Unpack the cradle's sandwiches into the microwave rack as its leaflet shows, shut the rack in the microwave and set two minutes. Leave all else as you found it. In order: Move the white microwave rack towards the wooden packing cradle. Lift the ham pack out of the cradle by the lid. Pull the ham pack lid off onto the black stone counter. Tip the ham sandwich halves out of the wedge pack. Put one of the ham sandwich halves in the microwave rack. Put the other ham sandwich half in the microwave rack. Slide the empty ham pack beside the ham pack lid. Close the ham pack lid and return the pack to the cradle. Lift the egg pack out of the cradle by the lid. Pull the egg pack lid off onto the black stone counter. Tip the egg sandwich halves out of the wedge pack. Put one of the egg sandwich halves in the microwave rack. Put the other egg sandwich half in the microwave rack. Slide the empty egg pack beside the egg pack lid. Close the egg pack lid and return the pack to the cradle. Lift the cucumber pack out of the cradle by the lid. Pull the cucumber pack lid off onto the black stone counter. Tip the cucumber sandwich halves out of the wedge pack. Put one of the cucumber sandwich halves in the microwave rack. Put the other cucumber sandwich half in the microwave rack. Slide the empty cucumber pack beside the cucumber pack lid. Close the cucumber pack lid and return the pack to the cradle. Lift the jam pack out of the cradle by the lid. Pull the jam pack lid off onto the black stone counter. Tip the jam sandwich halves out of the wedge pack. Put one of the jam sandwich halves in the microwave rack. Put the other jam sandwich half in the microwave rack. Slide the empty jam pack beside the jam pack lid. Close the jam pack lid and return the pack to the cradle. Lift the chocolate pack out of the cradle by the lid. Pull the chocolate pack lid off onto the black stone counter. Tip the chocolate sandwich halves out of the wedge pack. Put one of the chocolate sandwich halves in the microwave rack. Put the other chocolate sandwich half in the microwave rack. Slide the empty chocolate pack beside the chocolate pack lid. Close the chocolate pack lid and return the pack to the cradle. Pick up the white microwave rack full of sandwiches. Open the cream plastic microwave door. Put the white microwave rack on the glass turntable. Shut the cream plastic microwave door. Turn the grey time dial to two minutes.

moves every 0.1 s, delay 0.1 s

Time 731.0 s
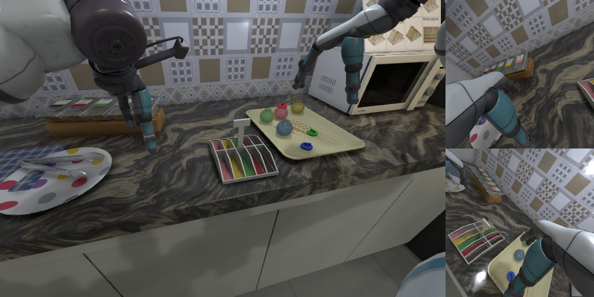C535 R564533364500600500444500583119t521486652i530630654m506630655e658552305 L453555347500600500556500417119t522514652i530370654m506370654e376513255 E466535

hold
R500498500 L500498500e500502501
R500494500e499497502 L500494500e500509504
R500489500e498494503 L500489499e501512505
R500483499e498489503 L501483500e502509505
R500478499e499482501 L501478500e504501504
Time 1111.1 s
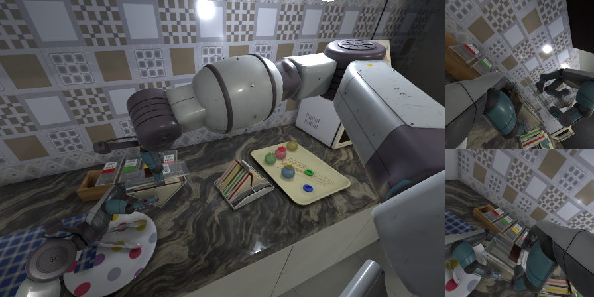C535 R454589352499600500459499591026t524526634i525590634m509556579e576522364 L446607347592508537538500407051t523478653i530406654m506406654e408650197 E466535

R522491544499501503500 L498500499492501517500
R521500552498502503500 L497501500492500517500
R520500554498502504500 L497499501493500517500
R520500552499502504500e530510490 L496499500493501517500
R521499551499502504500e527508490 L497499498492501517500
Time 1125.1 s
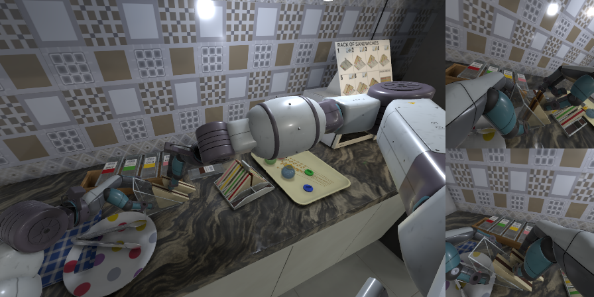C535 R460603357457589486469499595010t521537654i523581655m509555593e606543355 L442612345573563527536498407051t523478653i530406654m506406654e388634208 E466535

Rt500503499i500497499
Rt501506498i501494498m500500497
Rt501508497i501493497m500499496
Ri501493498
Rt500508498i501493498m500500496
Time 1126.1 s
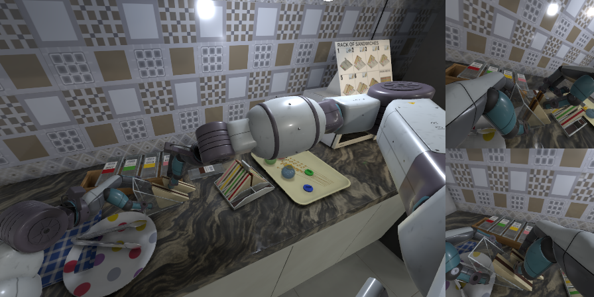C535 R460603357457589486469499595004t521541653i524577654m509554585e606543355 L442612345573563527536498407051t523478653i530406654m506406654e388634208 E466535

R505489502e505492496
R509480504t501506499m500500497e511491493
R514473505
R523472507m500501498
R532472508499499502500
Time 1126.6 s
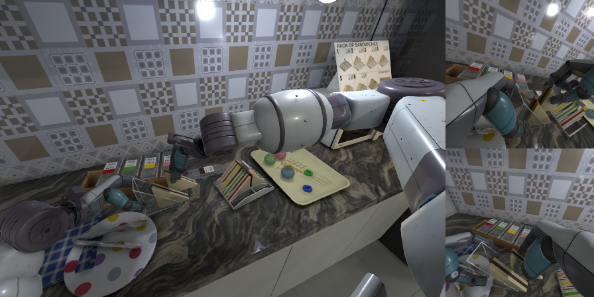C535 R463597359457589486469499595005t521541653i524577655m509554580e610540353 L442613346573562527536498407051t523478653i530406654m506406654e388635208 E466535

R543480509498497503500
R551489509498496505500
R555493509498496505500 Lt502461489
R555494509498496505500 L501500500500500499500
R554494509498495505500 L500502500502500496500
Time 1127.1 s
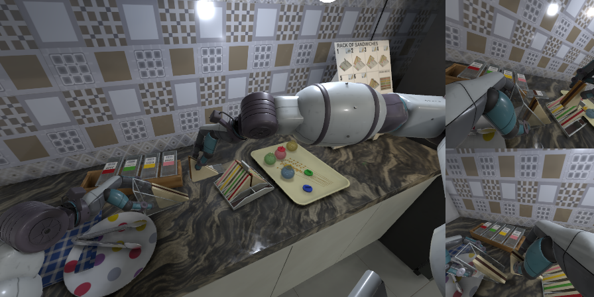C535 R485588363453586482465500594005t521541653i524577655m509555579e635542334 L442613346573562527536498407051t523478653i530406654m506406654e387635208 E466535

R553495510498495506500e544512443 L499504500503500493500
R554495511497496506500e538513447 L500505500504500491500
R554496512497496505500e532514450 L501504501503500492500
R553498516498497505500e524511455 L501502501502499494500
R551503520497498504500e520510462 L500502500501499497500
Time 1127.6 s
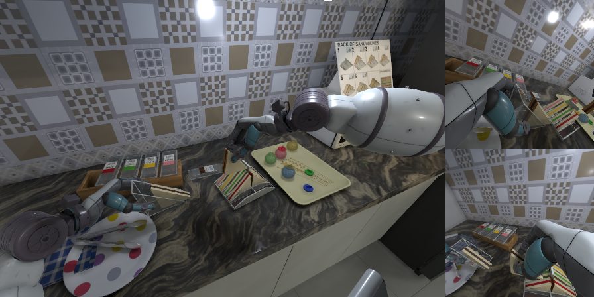C535 R512584367446581476458499591005t521541653i524577655m509555579e657548306 L443613346580553530536499407051t522478653i530406654m506406654e391638204 E466535

R549507524497499504500 L500503500501500498500
R547506527497500504500
R547510528497500504500
R544512526498500504500e504510487
R531524518498500503500e503510491
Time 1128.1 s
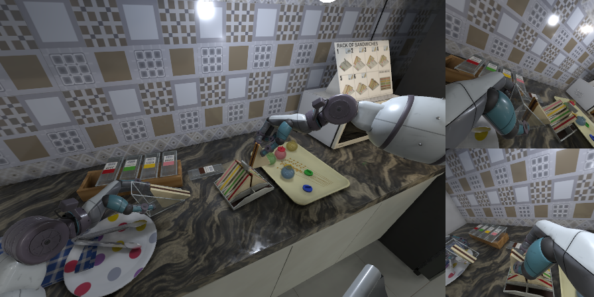C535 R537587379440575471456500590005t521541653i524577655m509555579e664552292 L443614346581550531536499407051t522478653i530406654m506406654e392639203 E466535

R515537508498500502500e501506497
R502537501499500501500e499502502
R496527498500500501500
R496515498
R499509498 L500500499
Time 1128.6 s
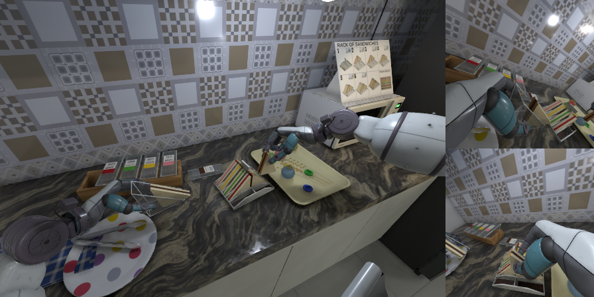C535 R545601383437572469456500590005t521541653i524577655m509555579e664555290 L443614346581550531536499407051t522478653i530406654m506406654e392639203 E466535

R500504499
hold
hold
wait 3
Rt502507498m500501500
hold
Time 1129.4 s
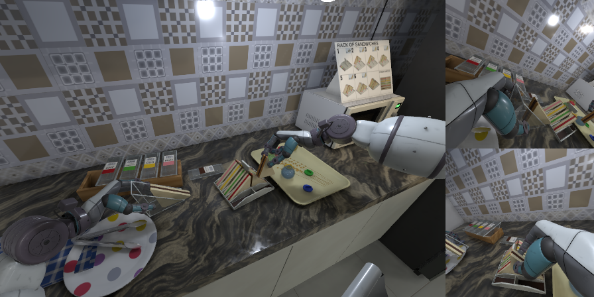C535 R544604383437572470456500590005t521541653i524577655m509555579e664555290 L443614346581550531536499407051t522478653i530406654m506406654e392639203 E466535

hold
R500510500498500501500
R500520500497501503500
R501530501496501505500
R502533501496500505500
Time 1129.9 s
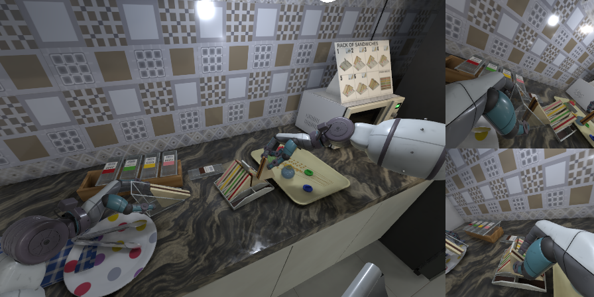C535 R544608383436570468456501590005t522541653i524577655m509556579e664555291 L443614346581550531536499407051t522478653i530406654m506406654e392639203 E466535

R502529501497500504500e497510504
R501522500499500503500e498509502
R501514500
R500510499501500499500 L500499500500500500500
R498508498502501496500
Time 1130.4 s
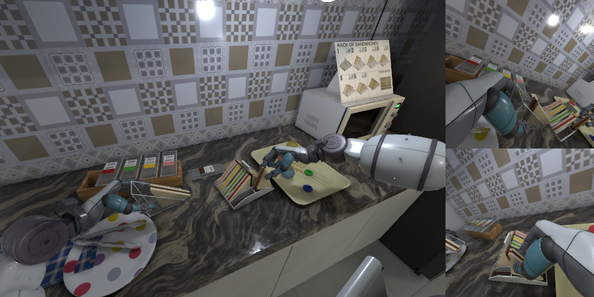C535 R545620384432564466456501590005t522541653i524577655m509556579e662558293 L443614346581550531536499407051t522478653i530406654m506406654e392639203 E466535

R497505498503501495500 L500500500
R497503498503500495500
R497502499503500495500
R497502499503500494500
R497502498503500494500
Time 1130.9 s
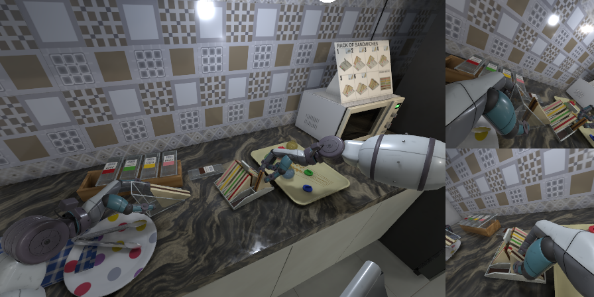C535 R544623383436571469457501590005t522541653i524577655m509556579e662556294 L443614346581550531536499407051t522478653i530406654m506406654e392639203 E466535

R497501498503500495500
R498501499502500497500
R499501499502499498500
R499501499501500498500
hold
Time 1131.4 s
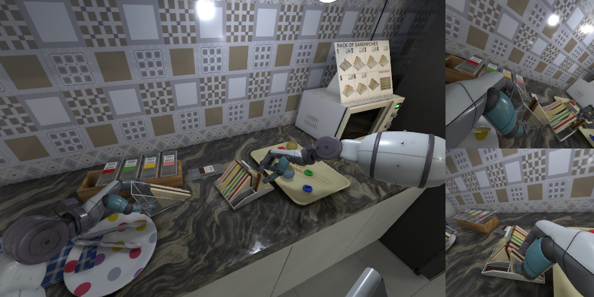C535 R543624382442576472456500590005t522541653i524577655m509556579e662553295 L443614346581550531536499407051t522478653i530406654m506406654e392639203 E466535

hold
hold
Rt500503499i500497499
Rt500499500i500499500
Ri500501500
Ri500501500
